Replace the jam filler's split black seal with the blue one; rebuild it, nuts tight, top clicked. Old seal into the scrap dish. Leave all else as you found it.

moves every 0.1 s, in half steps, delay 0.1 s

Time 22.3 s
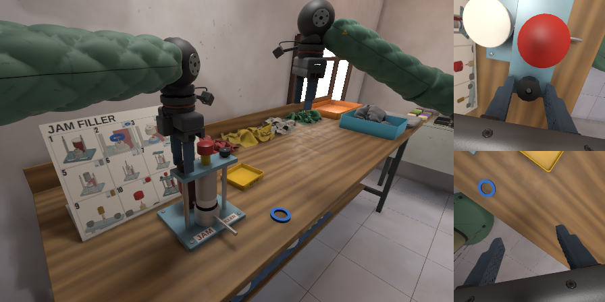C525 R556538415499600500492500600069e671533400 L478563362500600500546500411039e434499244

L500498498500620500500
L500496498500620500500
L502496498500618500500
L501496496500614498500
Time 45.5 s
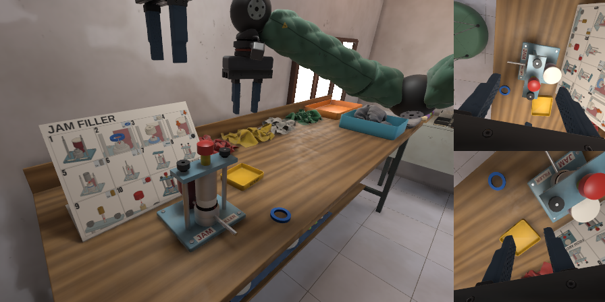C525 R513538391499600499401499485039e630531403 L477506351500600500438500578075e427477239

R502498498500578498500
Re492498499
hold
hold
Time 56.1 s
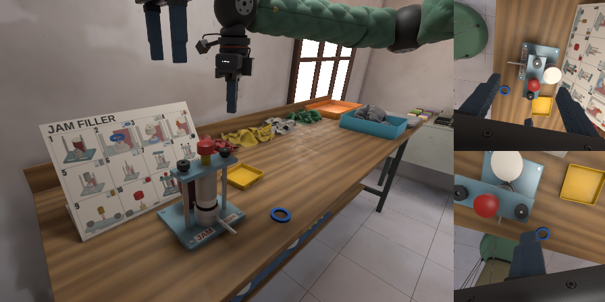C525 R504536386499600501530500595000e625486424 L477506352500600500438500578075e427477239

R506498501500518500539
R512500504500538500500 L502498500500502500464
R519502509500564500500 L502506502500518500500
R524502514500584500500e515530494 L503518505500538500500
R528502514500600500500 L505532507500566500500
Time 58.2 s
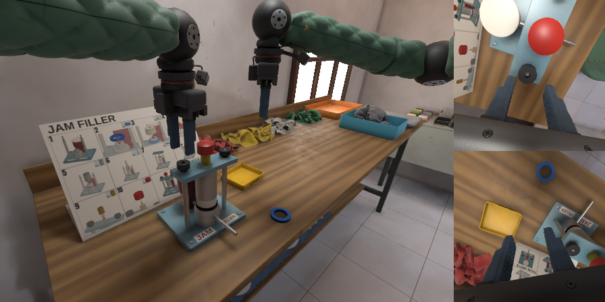C525 R526541399500600500486500401039e649507418 L478554362500600500563500422039e430484246

L500526500500542500500
L502526498500520500500
L502528498
L500518498
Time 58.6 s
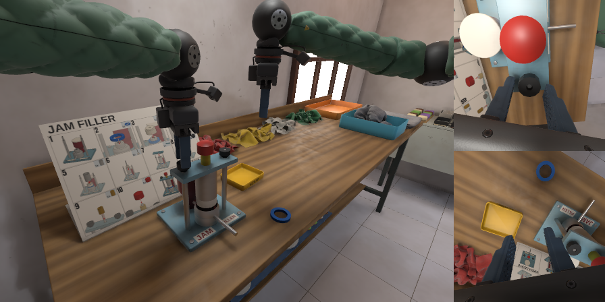C525 R526541399500600500486500401039e649507418 L478561363500600499539500408039e431486247

hold
hold
hold
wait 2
R501496496
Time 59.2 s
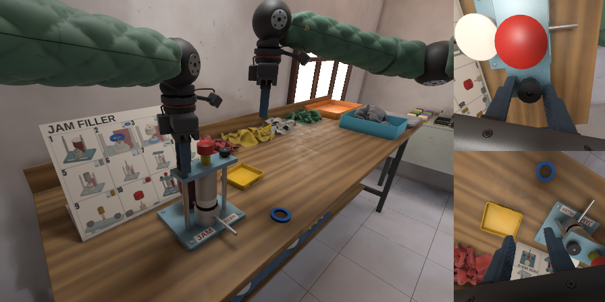C525 R526541399500600500486500401039e649507418 L478563363500600500539500408039e431486247

hold
hold
hold
L502498498500500500461
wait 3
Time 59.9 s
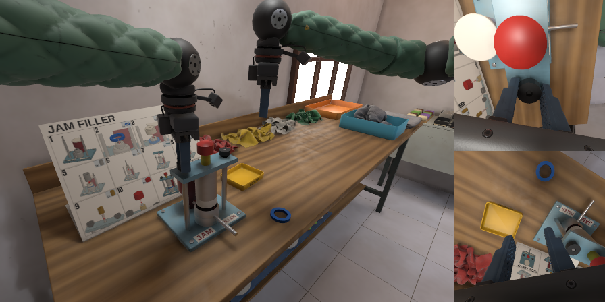C525 R526541399500600500486500401039e649507418 L478563363500600499539500408028e431486247

L500496498500480500500
L500496498502444500500
L500494498502438500500
L500490498500460500500
hold
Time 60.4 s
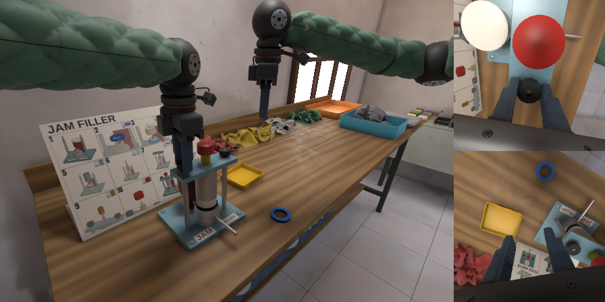C525 R526541399500600500486500401039e649507418 L478563363500600500565500424029e431489246

L502490498
hold
hold
R500498498
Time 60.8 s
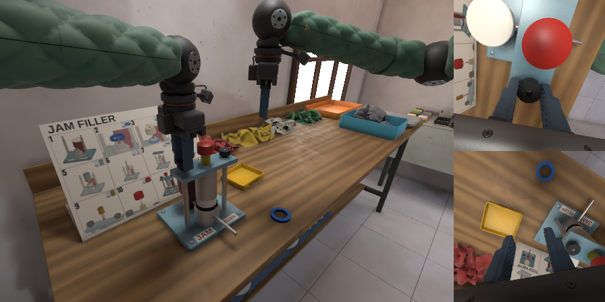C525 R526541399500600500486500401039e649507418 L478561363500600500567500426029e431489246

R493502495500510500500 L500490498e501494510
R482506485500526500500 L500472498
R466516473500552500500 L493462491
R449528460500576500500 L483462479
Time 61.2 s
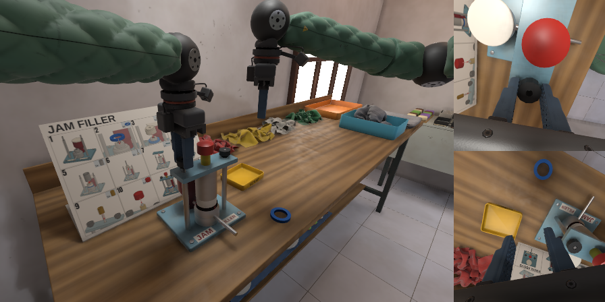C525 R523542398500600500474500403039e645510417 L478558363500600500567500426029e430486246

R438540453500594500500 L471484463
R429548447500606500500 L457512451
R427548449500612500500e414578441 L453548447
R428546455502612500500e417576435 L459574451
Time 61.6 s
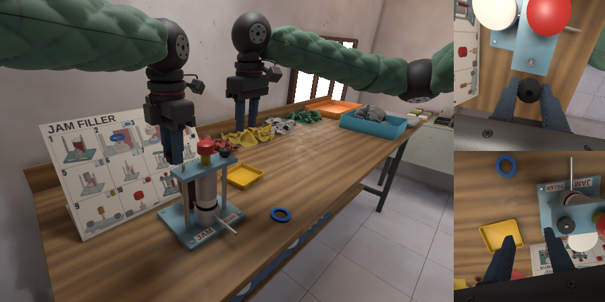C525 R510551389500600500419500441039e630524408 L471558356500600500567500426029e428486236

R444542466502614500500e431572435 L465594461
R472530484502610500500 L472600472
R495524495500608500500e484532471 L477604478e513542494
R504522499500602500500e498478516 L481600481e514540500
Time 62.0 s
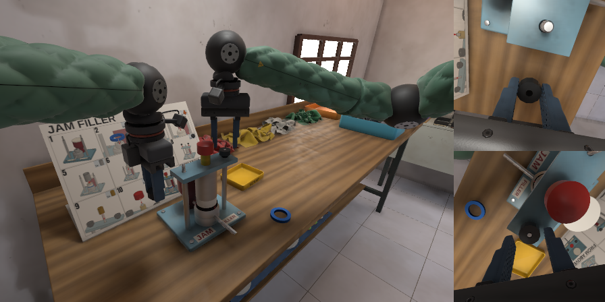C525 R500560383501600500401500517039e622536397 L463578348501600500567499425029e429493230

R504520501500590500500e501458533 L480602483e516544504
R502514502502568502500e496480516 L480602485e517546507
R502508500500542502500 L483584489e516540513
R502502498500520500500 L491564493
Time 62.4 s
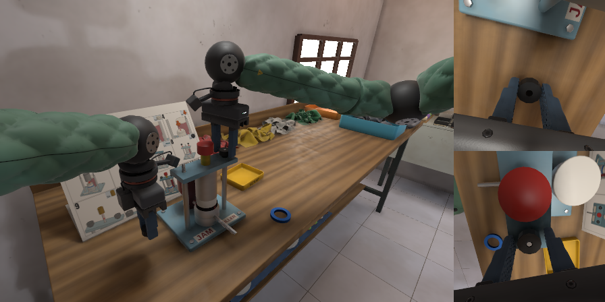C525 R500564383500600500427500568039e623532401 L458599345500600499567499426029e432501229

L498540498
L504530499
L504518501
hold
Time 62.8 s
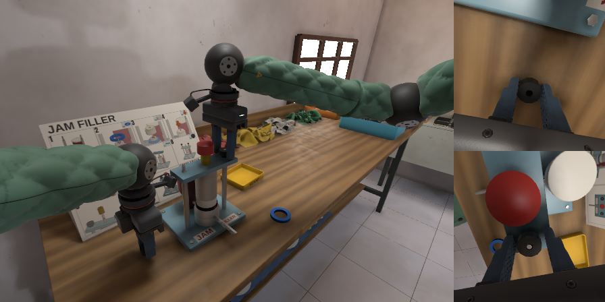C525 R500564383500600500430500571039e623532400 L458609344500600500567500426029e434505230

L502498500
hold
R502496498
hold
hold
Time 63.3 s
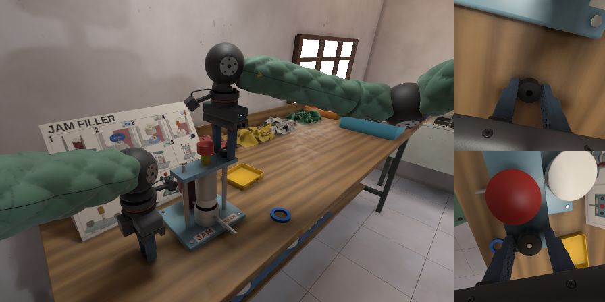C525 R500564383500600500430500571039e623532400 L458609344500600500567500426029e434505230

R506496501 L504494501
hold
hold
L502498500
R502498500
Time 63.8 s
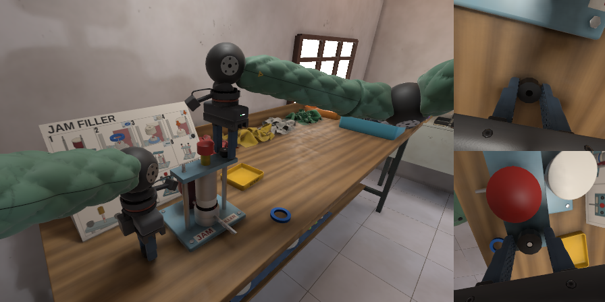C525 R500564383500600500430500571039e623532401 L458609345500600500567500426029e434505230

R502498500500500500461 L502496500500500500521
hold
hold
hold
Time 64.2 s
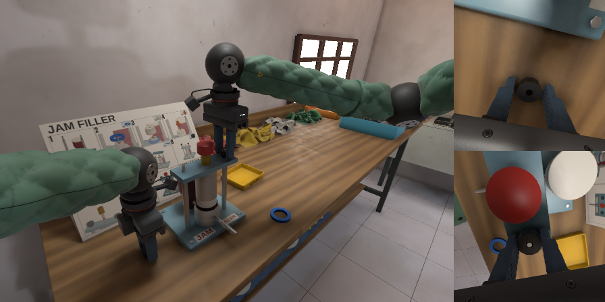C525 R500564383501600500430500571029e623532401 L458609345500600500567500426050e434505230

R504496501500492502500 L502494498
R502496500500454502500 L502478498
R502496500500410500500 L502456498500500500525
R502496500500386500500 L501430492
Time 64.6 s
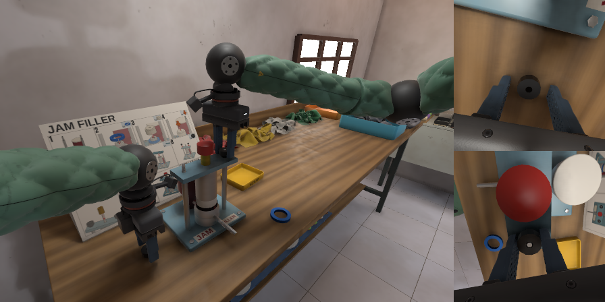C525 R500564383500600500411500546029e624528404 L458605345500600500567500426071e433503229

R502496500500382500500 L500412484e484462486
R502496500500382500500 L499396480e481452481
R502496500500382500500 L499390478e481452477
R502496500500382500500 L502390476e483456475
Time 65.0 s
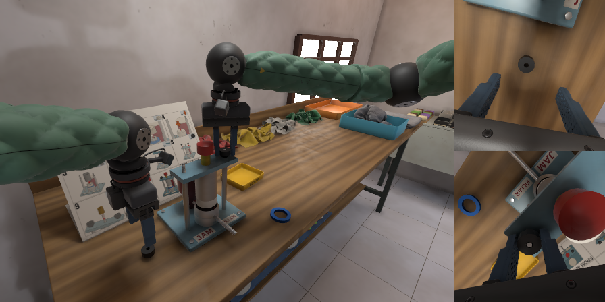C525 R501564383500600500406500465029e624518410 L457585341500600500567500425075e429493223

R502496500500380500500 L502390476e485456478
R502496500500380500500 L502390476e487454480
R500496500500382500500 L503398478
R500496500500382500500 L503416482
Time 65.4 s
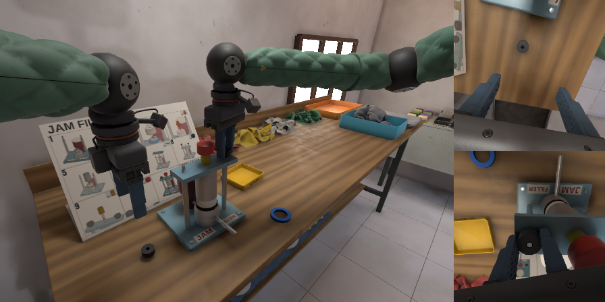C525 R501564383500600500464500407029e623509415 L457563336500600500567500426075e426483216

R500496500500382500500 L502442486
R500496500500380500500 L501468492
R500496500500380500500
R500496498500380500500
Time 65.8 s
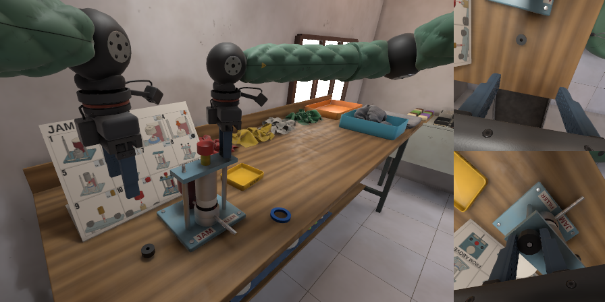C525 R501564384500600500545500411029e622501418 L457556334500600500567500426075e425480213

R500496498500380500500
R500496498500382500500
R500496498500380500500
R500496498500380500500
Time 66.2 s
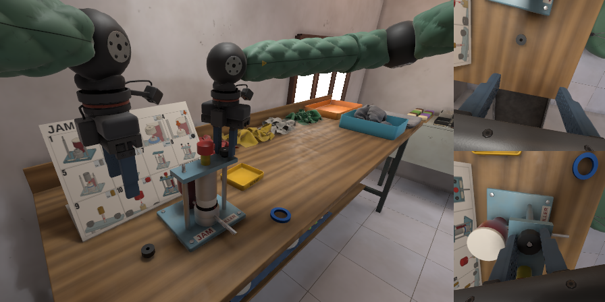C525 R501564384500600500597500474029e621494420 L457556334500600500567500426075e425480213

R501496496500382500500
R503496496500382500500
R503496496500380500500
R503496496500380500500
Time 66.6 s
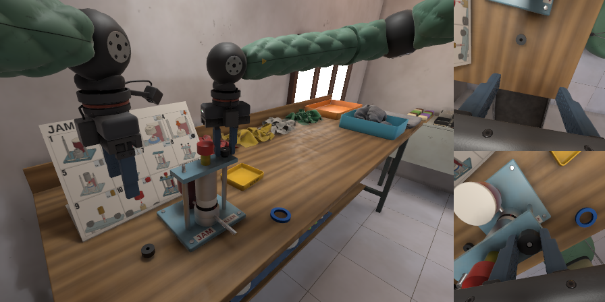C525 R500564384500600500583500555029e620488422 L457556334500600500567500426075e425480213

R502496498500384500500
R502496498500382498500
R502496498500390500510
R502496498500426500500
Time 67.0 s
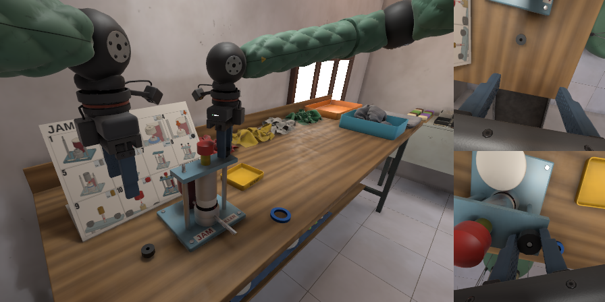C525 R500564384500600500518500598029e618482423 L457556334500600500567500426075e425480213

hold
hold
R504498501500508500500
R504498501500544500500
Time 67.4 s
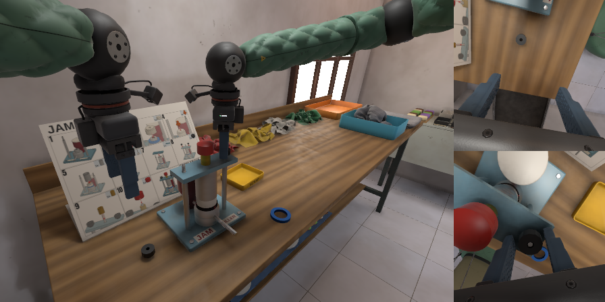C525 R500563383500600500506500600039e618481423 L457556334500600500567500426075e425480213

R504498501500586500500
R504498499500610500500
R502496498500616500500
R504498499500616500500
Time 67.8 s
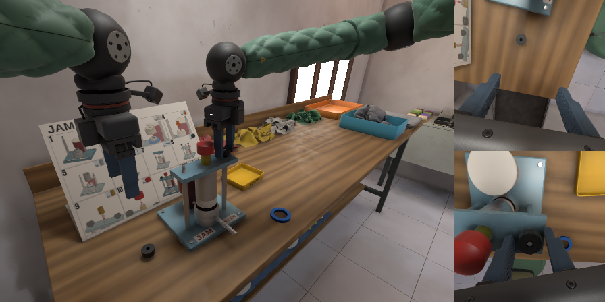C525 R500564383500600500569500572039e619486422 L457556334500600500567500426075e425480213

R502496500500612500500
R504498501500612500500
R502498498500614500500
R502498498500616500500
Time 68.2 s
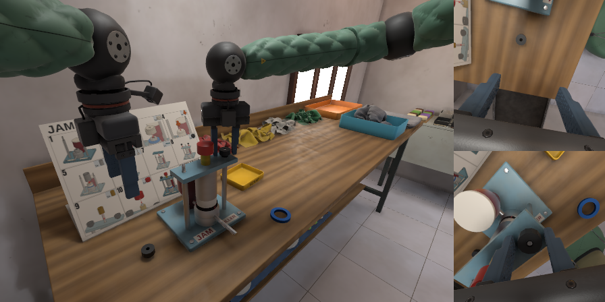C525 R500563383500600500600500500039e621492421 L457556334500600500567500426075e425480213

R502498500502618500500
R502496500502622500500
R504498499500622500500
R504498501500618502500
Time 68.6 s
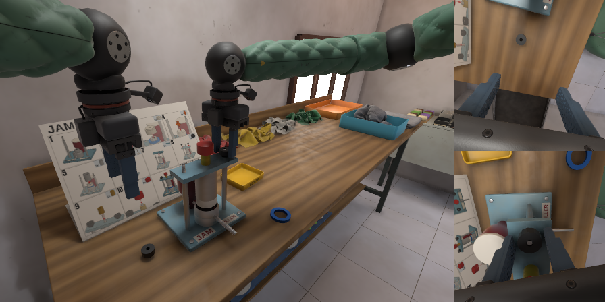C525 R500563383500600500566500425039e622499419 L457556334500600500567500426075e425480213

R504498501500620500500
R502498500500618500500
R502498498500622500500
R504498499502620500500
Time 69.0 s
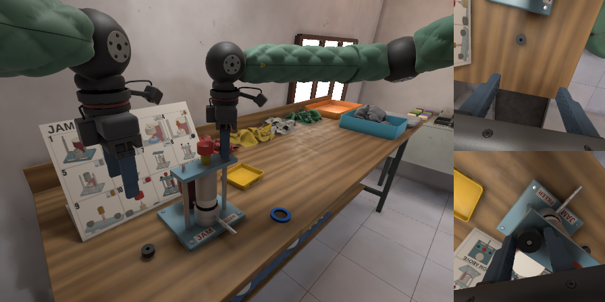C525 R500564383500600499486499401039e623507416 L457556334500600500567500426075e425480213

R504496501502618500500
R502496500500618500500
R502498498500620500500
R502498498500620500500
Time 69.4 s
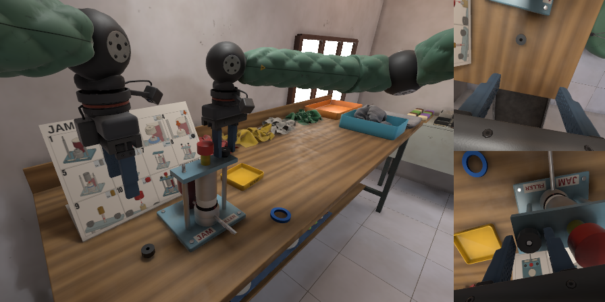C525 R500563383500600500416500446039e624516411 L457556334500600500567500426075e425480213

R502498498500618500500
R504498501500592500500
R504498501502544500500
hold
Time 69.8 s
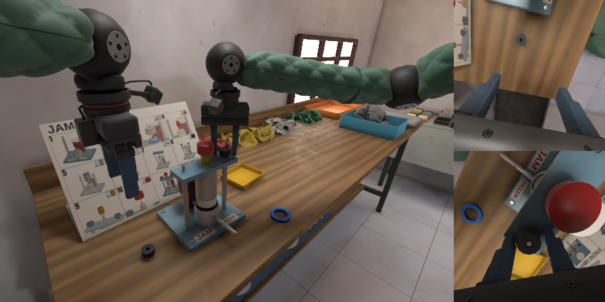C525 R500563384500600500400500505039e624522407 L457556334500600500567500426075e425480213

hold
R502498498500498500461
hold
hold
hold
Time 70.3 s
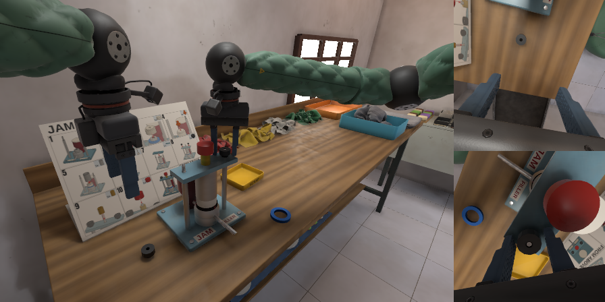C525 R501564383500600500400500504029e624522407 L457556334500600500567500426075e425480213

R502496500
R502496500500470500500
R502496500500424500500
R502496500500392500500
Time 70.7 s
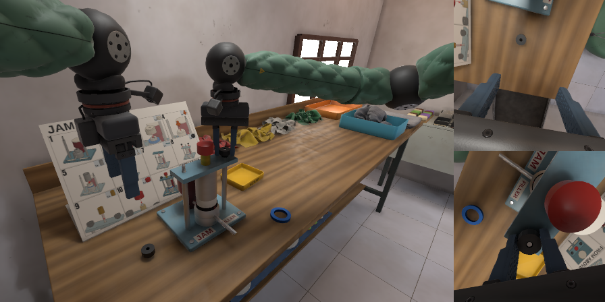C525 R501564383500600500400500490028e624520409 L457556334500600500567500425075e425480213

R502496500500380500500
R502496500500380500500
R502496500500380500500
R500496500500380500500
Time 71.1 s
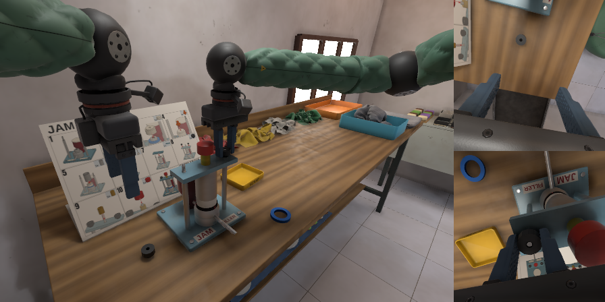C525 R501564383500600500440500420028e623510414 L457556334500600500567500425075e425480213

R500496500500376500500
R500496500500378500500
R500496500500378500500
R500496498500378500500
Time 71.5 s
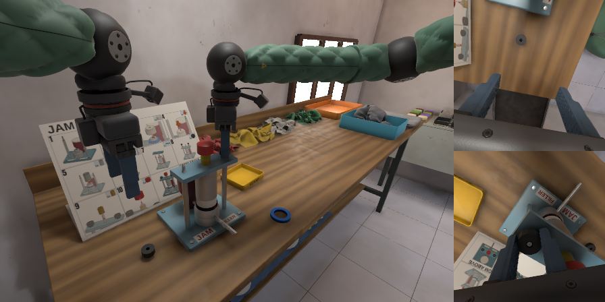C525 R501563384500600500522500402028e622502418 L457556334500600500567500425075e425480213

R500496498500380500500
R500496498500380500500
R500496498500378500500
R500496498500382500500
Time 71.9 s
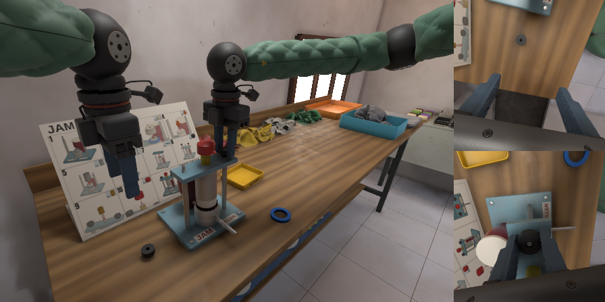C525 R501563384500600500588500452028e621495420 L457556334500600500567500426075e425480213

R500496498500380500500
R502496498500382500500
R502496498500384500500
R502496498500386500500
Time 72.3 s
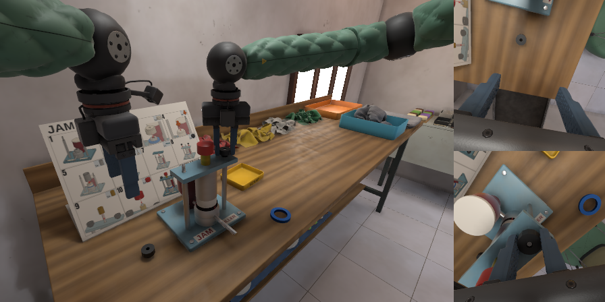C525 R500563384500600500594500534028e620488422 L457556334500600500567500426075e425480213

R502496498500386500500
R502496498500386500500
R502496498500386500500
R502496498500400500511
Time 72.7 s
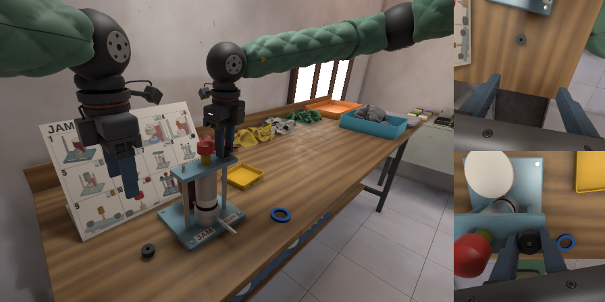C525 R500563384500600500540500592028e618483423 L457556334500600500567500426075e425480213

R502496498500440500500
hold
hold
R504498501500514500500
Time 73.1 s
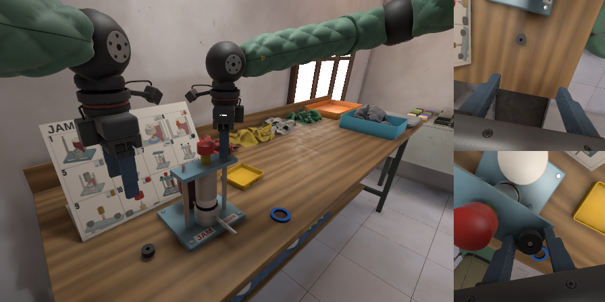C525 R500563383500600500504500600039e618481423 L457556334500600500567500426075e425480213

R504498501500554500500
R504498501500592500500
R504498501500612500500
R504496501500614500500
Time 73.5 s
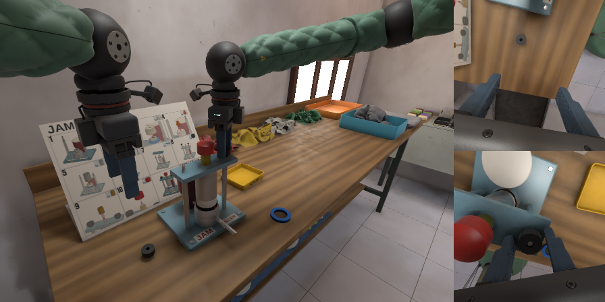C525 R500563383500600500547500588039e619485423 L457556334500600500567500426075e425480213

R504498499500614500500
R502496498502614500500
R502498498500616500500
R502498498500614500500
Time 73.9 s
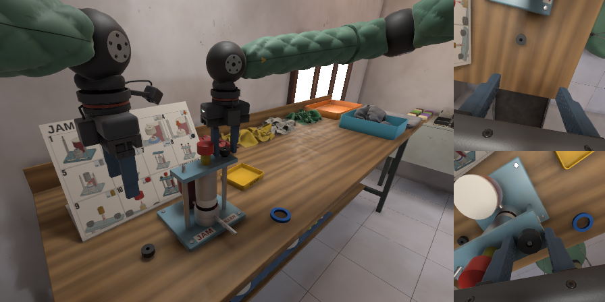C525 R500563383500600500597500526039e620491421 L457556334500600500567500426075e425480213

R502498500500616500500
R502498500500618500500
R504496501500622500500
R504498499502620500500
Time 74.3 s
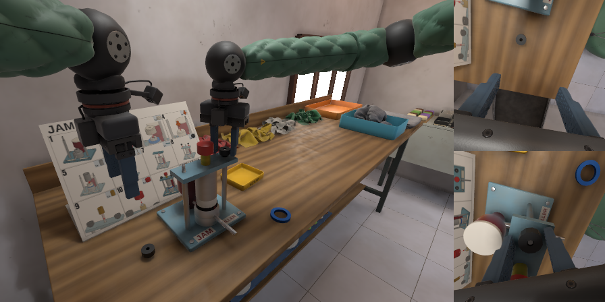C525 R500563383500600499584499445039e622498419 L457556334500600500567500426075e425480213

R502498498502618500500
R502498498500622500500
R504498501500620500500
R504498501500622500500
